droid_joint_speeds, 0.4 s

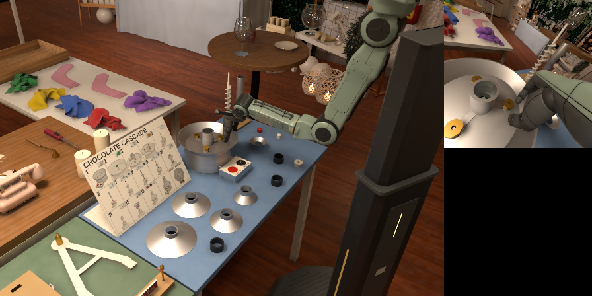R joints -31 9 87 -27 -68 63, 592 235 120, 7 16 -98, 91 -41 -1, 17, tips 20 31 149, 20 80 150, 8 52 89, -13 48 80. Torso joints 828. Base. Camera -770 996 1113, 73 -40 -56, -46 -89 3

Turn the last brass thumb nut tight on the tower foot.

[0.05, 0.10, -0.12, 0.02, 0.04, -0.04, 0.86, 0.000, 0.000, 0.000, 0.000, 0.000, 0.000, 0.000, 0.000, 0.000, 0.000, 0.000, 0.000, 0.000, 0.000, 0.000, 0.000]
